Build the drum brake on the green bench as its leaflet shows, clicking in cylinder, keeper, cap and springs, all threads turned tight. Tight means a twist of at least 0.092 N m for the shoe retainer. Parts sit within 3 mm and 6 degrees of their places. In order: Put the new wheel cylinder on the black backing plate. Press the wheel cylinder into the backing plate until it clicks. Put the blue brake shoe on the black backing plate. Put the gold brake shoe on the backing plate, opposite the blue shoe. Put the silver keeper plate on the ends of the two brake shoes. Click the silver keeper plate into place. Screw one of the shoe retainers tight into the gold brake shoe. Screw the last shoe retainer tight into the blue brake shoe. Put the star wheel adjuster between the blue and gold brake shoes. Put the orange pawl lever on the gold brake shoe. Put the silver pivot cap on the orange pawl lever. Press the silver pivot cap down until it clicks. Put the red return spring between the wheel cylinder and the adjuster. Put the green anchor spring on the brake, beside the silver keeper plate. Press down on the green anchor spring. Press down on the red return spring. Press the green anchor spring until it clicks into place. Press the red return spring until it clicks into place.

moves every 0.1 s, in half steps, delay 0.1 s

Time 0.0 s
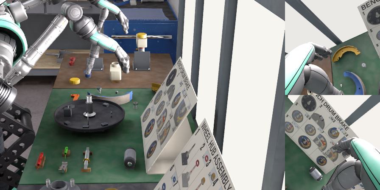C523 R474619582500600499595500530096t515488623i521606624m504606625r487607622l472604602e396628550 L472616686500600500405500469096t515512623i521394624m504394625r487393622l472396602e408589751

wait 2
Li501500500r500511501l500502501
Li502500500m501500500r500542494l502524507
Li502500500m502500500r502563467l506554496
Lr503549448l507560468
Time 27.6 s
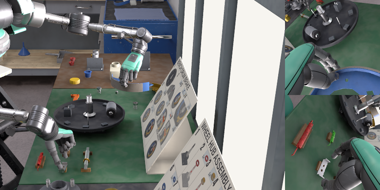C523 R439689560526597496508502600034t515513624i515581625m506544574r490540566l478539560e349633558 L484675695487598512544495590000t515460624i524447625m506446625r490459557l478459552e430623745

L469468477500564500500e516490464
L467470478500564500500e514488469
L465472476502564502500e515476473
L465474476502562500500e515466481
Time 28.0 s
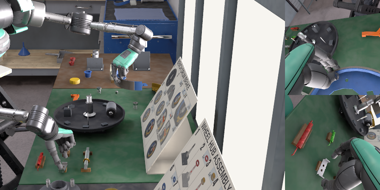C523 R439689560526597496508502600034t515513624i515581625m506544574r490540566l478539560e349633558 L478668691494598516580495560000t515460624i524447625m506446625r490458556l478458551e434621738

L465474476500562500500e515460483
L463478476500564500500e513458483
L463478476500564500500e511458484
L463480476500562502500e509460482
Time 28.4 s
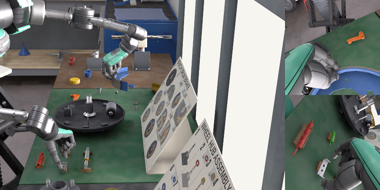C523 R439689560526597496508502600034t515513624i515581625m506544574r490540566l478539560e349633558 L471664686502598518598495517000t515460624i524447625m506446625r490458556l478458551e437613735

L461482477500562502500e509460482
L461484475500562500500e507460482
L461486475500562500500e505464483
L461488475500562500500e505468481
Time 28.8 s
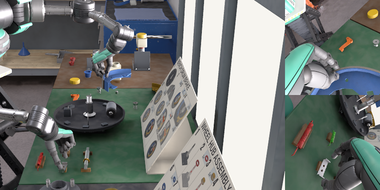C523 R439689560526597496508502600034t515513624i515581625m506544574r490540566l478539560e349633558 L463660681509598515595496471000t515460624i524447625m506446625r490458556l478458551e438605731

L460492473500562500500e503466481
L460496473500562500500e502456477
L461498475500564500500e499442474
L463506476500564500500e496440470
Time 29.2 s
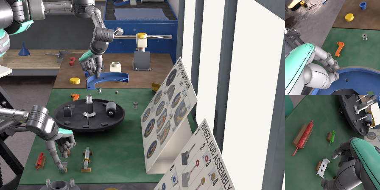C523 R439689560526597496508502600034t515513624i515581625m506544574r490540566l478539560e349633558 L455659675515599509572496431000t515460624i524447625m506446625r490458556l478458551e439597727

L465512478500560500500e496454470
L470520481500552500500e498480480
L475530486500542500500e501500485
L486530490498526500500
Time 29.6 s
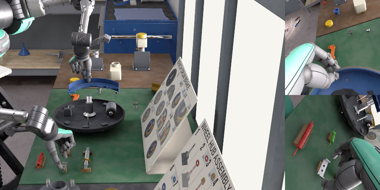C523 R439690560526597496508502600034t515513624i515581625m506544574r490540566l478539560e349633558 L448662670517599502535496407000t515460624i524447625m506446625r490458556l478458551e438588721

L491532496
L496516499t510453469i493525486r500499500
L498504500
hold
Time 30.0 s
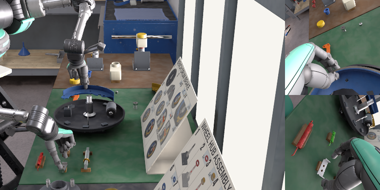C523 R439689560526597496508502600034t515513624i515581625m506544574r490540566l478539560e349633558 L445668669516599500524496403000t515460624i524447625m506446625r490458556l478458551e439590719

hold
hold
L498500500499496494500
L496502499500492492500
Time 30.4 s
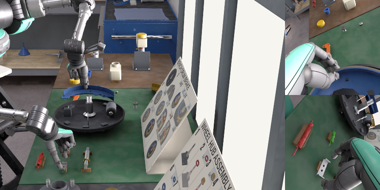C523 R439689560526597496508502600034t515513624i515581625m506544574r490540566l478539560e349633558 L445668669517599500524496403000t515460624i524447625m506446625r490457556l478458551e439590719

L496504499501494494500
L498506500
L498512502
L498518502
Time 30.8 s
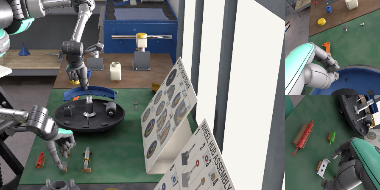C523 R439689560526597496508502600034t515513624i515581625m506544574r490540566l478539560e349633558 L445670669521598501528495404000t515460624i524447625m506446625r490457556l478458551e439590719

L498520502
L500520500
L500516500
L498514500
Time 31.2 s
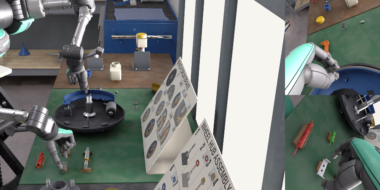C523 R439689560526597496508502600034t515513624i515581625m506544574r490540566l478539560e349633558 L445674669521598501528495404000t515460624i524447625m506446625r490457556l478458551e439593718

L498510500
L500506500
L500502498
hold
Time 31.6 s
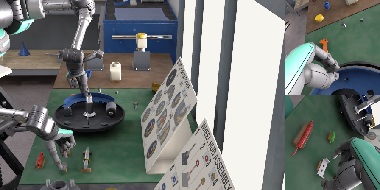C523 R439689560526597496508502600034t515513624i515581625m506544574r490540566l478539560e349633558 L445677669521598501528495404000t515460624i524447625m506446625r490457556l478458551e439594717

hold
hold
L500500500t505473488i497514494m499512494
Lt500499500i500501500m500501500
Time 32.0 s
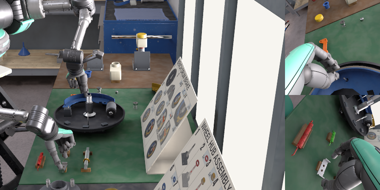C523 R439689560526597496508502600034t515513624i515581625m506544574r490540566l478539560e349633558 L445677669521598501528495404000t515461624i524447625m506446625r490457556l478458551e440594717

Lt500501500i499499500m500499500
Lt500501500i499498500m500498500
Lt500501499i499498499m500498499
Lt500501499i500497500m500498500
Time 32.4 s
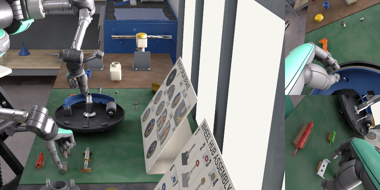C523 R439689560526597496508502600034t515513624i515581625m506544574r490540566l478539560e349633558 L445677669521598501528495404005t515464625i524444626m507443625r490457556l478458551e440594717

Lt500506499i500494500m500494500r500501502l501502502
Lt500504500i500496500r500502506l501503503
Lm500498500r500500505l501502505
Lr500501503
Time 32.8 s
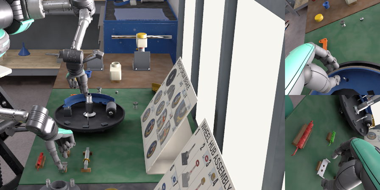C523 R439689560526597496508502600034t515513624i515581625m506544574r490540566l478539560e349633558 L445677669521598501528495404015t515468624i524439625m507438625r490459560l479461554e440595717

Lt500499500r500500502l500500503
Lr500500502
L500496500r500500502l500500502
L500488500r500500502
L500478500r500500502l501500502
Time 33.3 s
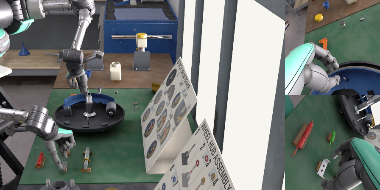C523 R439689560526597496508502600034t515513624i515581625m506544574r490540566l478539560e349633558 L445677669521598501528495404014t515467624i524439625m507439625r490459564l478461558e440594717

L500472500e497478507
L500474500r500501501
hold
hold
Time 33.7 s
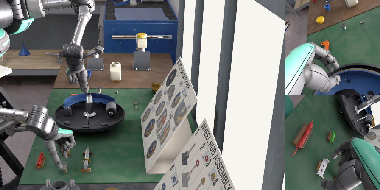C523 R439689560526597496508502600034t515513624i515581625m506544574r490540566l478539560e349633558 L445672669521598500528495404013t515467624i524439625m507439625r490459566l479461559e439591718

L500500500
hold
L507496503500496500500t500501500i500499500
L518490509500492500500
L529488515500478502500
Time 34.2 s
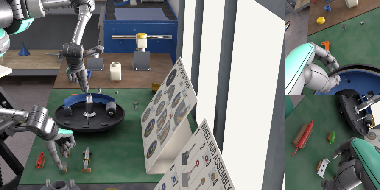C523 R439689560526597496508502600034t515513624i515581625m506544574r490540566l478539560e349633558 L446672669521598501529495404014t515467624i524439625m507439625r490460566l479461560e439591718

L536490516498462502500
L538494515498448502500
L540496517498440502500
L542498518498436502500e501508506
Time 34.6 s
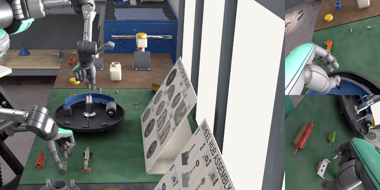C523 R439689560526597496508502600034t515513624i515581625m506544574r490540566l478539560e349633558 L453670672518598505552495415015t515468624i524438625m507439625r490460566l479461560e439592721

L544500518498436502500
L544498518498436500500
L543500520498436500500
L543500520496438501500
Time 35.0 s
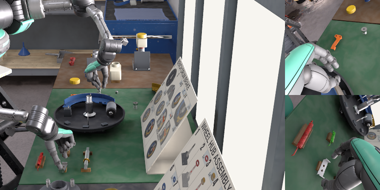C523 R439689560526597496508502600034t515513624i515581625m506544574r490540566l478539560e349633558 L462669676513598512586495448015t515468624i524438625m507439625r490460566l479461560e439595723

L545502520496438501500e500512510
L545502520498436500500e500512508
L544500518498436498500e498512513
L542500518496438499500e497510517
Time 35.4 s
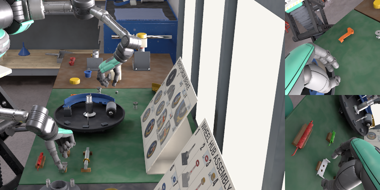C523 R439689560526597496508502600034t515513624i515581625m506544574r490540566l478539560e349633558 L471670680505599515600496493015t515468624i524438625m507439625r490460566l479461560e439599725

L543502520498438498500
L543504522498436498500
L543504520498436498500
L543502520497438496500
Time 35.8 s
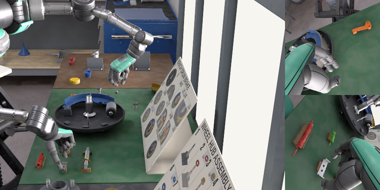C523 R439689560526597496508502600034t515513624i515581625m506544574r490540566l478539560e349633558 L480670684499599514592495540015t515468624i524438625m507439625r490460566l479461560e439601728

L543502520497438496500e493502528
L543504522497436496500e493500530
L543504520497436496500e492500532
L541504521497438496500
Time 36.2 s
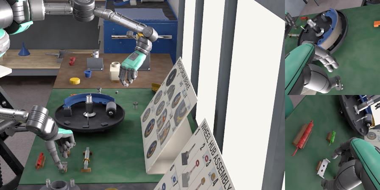C523 R439689560526597496508502600034t515513624i515581625m506544574r490540566l478539560e349633558 L489671689495599512563494577015t515468624i524438625m507439625r490460566l479461560e438603733

L541504521499436496500
L543504520499436496500
L543504520499438496500
L543506520499438496500
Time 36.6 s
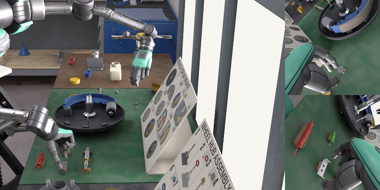C523 R439689560526597496508502600034t515513624i515581625m506544574r490540566l478539560e349633558 L498672693492599508521494598015t515468624i524438625m507439625r490460566l479461560e435603741

L540506519499436496500e486488533
L541506521501436496500
L541506521501436496500
L541508521501436496500
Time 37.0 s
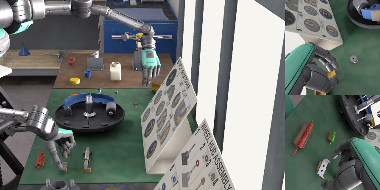C523 R439689560526597496508502600034t515513624i515581625m506544574r490540566l478539560e349633558 L507674697492600504474494596015t515468624i524438625m507439625r490460566l479461560e433602747

L541508521501436496500
L540508519502436498500
L540508519504436497500
L540508519504436497500e503494493
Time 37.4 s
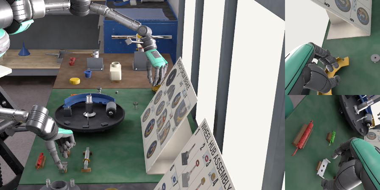C523 R439689560526597496508502600034t515513624i515581625m506544574r490540566l478539560e349633558 L516676701493600502433494574015t515468624i524438625m507439625r490460566l479461560e431600750

L540510519504436497500e506504489
L540514519504436499500e510508478
L540514519504436499500e516506466
L541516521504440499500e517514460
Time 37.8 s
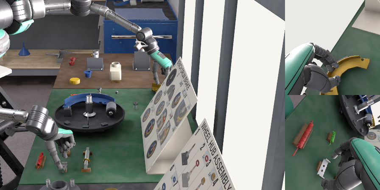C523 R439689560526597496508502600034t515513624i515581625m506544574r490540566l478539560e349633558 L525678705493600500407494535015t515468624i524438625m507439625r490460566l479461560e433600747

L543524522504450499500
L538530519504466499500
R500500500 L529532513
L516524507502496500500
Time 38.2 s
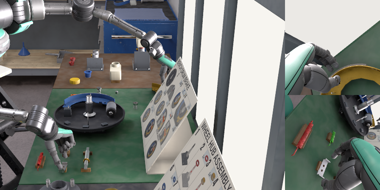C523 R439689560526597496508502600034t515513624i515581625m506544574r490540566l478539560e349633558 L533683709494600500400494500015t515468624i524438625m507439625r490460566l479461560e437604737

hold
L500502502
hold
hold
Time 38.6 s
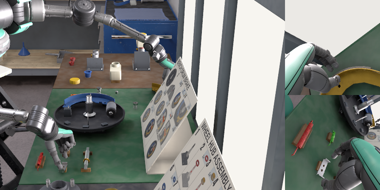C523 R439689560526597496508502600034t515513624i515581625m506544574r490540566l478539560e349633558 L536686711494600501400494498015t515468624i524438625m507439625r490460566l479461560e437608734

L500506502
L501514504
L500520502
L500524500
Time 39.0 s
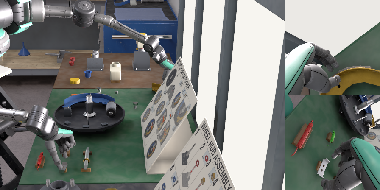C523 R439689560526597496508502600034t515513624i515581625m506544574r490540566l478539560e349633558 L536687711494600501400494498015t515468624i524438625m507439625r490460566l479461560e438609733

L500518500
L500510500
L500502500
hold
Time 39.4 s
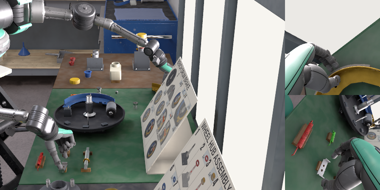C523 R439689560526597496508502600034t515513624i515581625m506544574r490540566l478539560e349633558 L536691711494600501400494498015t515468624i524438625m507439625r490460566l479461560e438611731

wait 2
Lt500495500i500505500m500504500
hold
Li500505500m499504500
Li500506500m500504500
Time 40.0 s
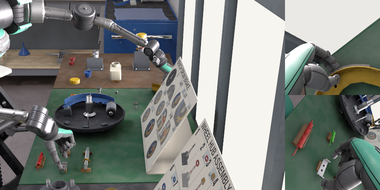C523 R439689560526597496508502600034t515513624i515581625m506544574r490540566l478539560e349633558 L536691711494600501400494498008t515465624i524442626m507442625r490460566l479461560e438611731

Lt500501500i500505500m500504500
Li500503500m500504500
Lt500499500i499503499m499500500
Lt502479493i497510496m499507496r500500499l500500499
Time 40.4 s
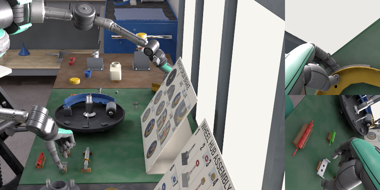C523 R439689560526597496508502600034t515513624i515581625m506544574r490540566l478539560e349633558 L536691711494600501400494498005t515466625i524446626m506446625r490460566l479461560e438611731

Lt505462481i495518491m499515490r500500497l500500497
Lt508453469i494524486m498521486l501500497
L500494500t507455471m499520487r500500497
L500484500i494525487r500500497l501499497
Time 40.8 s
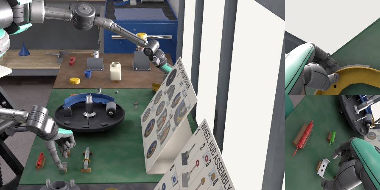C523 R439689560526597496508502600034t515513624i515581625m506544574r490540566l478539560e349633558 L536691711494600501400494498000t515462624i523447625m505447624r490460563l479461557e438612731

L495468495500502500500m498521487
L485450485500508502500r500500497l500500498
L469436467500518502500i494525486r500499497l500500498
L451428444500532500500e485444552
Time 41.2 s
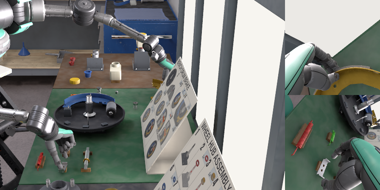C523 R439689560526597496508502600034t515513624i515581625m506544574r490540566l478539560e349633558 L534684709494600501400494502000t515462624i523448626m506447624r490460560l479461554e437607735

L438432430500542500500e481450550
L430442422498546500500i494524487r500499498l500499499e482464542
L426448418498546502500
L425452416500546502500
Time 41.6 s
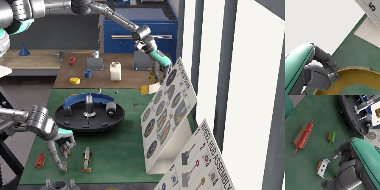C523 R439689560526597496508502600034t515513624i515581625m506544574r490540566l478539560e349633558 L521672694495600502405494532000t515462624i523448626m506447624r490459557l479460552e434598745

L425458415500546502500r499499499l500499499
L423462415498544502500e495486507
L422464413498544500500e500484498
L422466413500546500500e502486491
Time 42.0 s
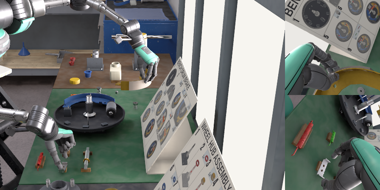C523 R439689560526597496508502600034t515513624i515581625m506544574r490540566l478539560e349633558 L505663676495600504420494560000t515462624i523448626m506447624r490458556l478459551e431594749

L422468411500546502500e505488485
L420474411500546502500e510494478
L422478411500544502500e511494473
L422480411498544502500e515494462
